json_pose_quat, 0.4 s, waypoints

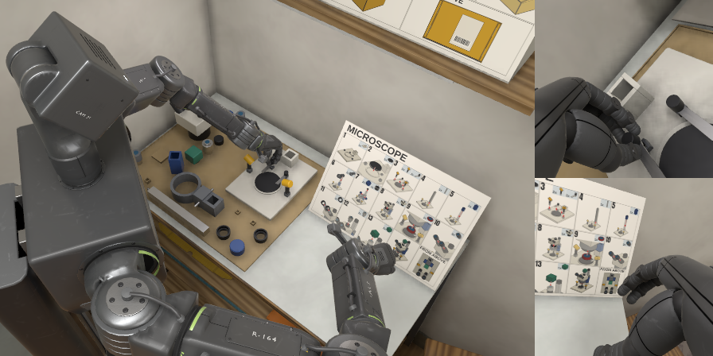R 550 -92 270, 0 31 -95, 100 -1 0, 55, tips 13 6 104, 20 73 105, 5 73 106, -8 34 55, -18 32 50. L 513 422 58, -1 0 -100, -94 -35 1, 7, tips 12 -29 105, 21 -47 106, 5 -49 105, -8 -35 50, -18 -35 45. Base. Camera 149 -554 1278, 21 59 -78, 94 -34 0
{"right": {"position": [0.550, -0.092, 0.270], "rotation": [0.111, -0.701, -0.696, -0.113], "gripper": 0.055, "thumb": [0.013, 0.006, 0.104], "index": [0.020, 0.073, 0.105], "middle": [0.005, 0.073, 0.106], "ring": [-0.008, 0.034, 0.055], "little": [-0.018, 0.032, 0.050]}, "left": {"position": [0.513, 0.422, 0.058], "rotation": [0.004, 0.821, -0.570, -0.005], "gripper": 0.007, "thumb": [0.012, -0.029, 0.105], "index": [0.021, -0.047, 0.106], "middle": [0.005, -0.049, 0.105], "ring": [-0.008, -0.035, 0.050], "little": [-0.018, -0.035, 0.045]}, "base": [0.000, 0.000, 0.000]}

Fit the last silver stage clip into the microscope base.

{"right": {"rotation": [0.113, -0.701, -0.695, -0.111], "thumb": [0.013, 0.005, 0.104], "index": [0.019, 0.072, 0.105], "little": [-0.018, 0.033, 0.050]}, "left": {"position": [0.513, 0.422, 0.048], "rotation": [0.003, 0.824, -0.567, -0.007], "gripper": 0.000, "thumb": [0.014, -0.036, 0.103], "index": [0.020, -0.043, 0.104], "middle": [0.005, -0.048, 0.104], "ring": [-0.008, -0.034, 0.051]}}
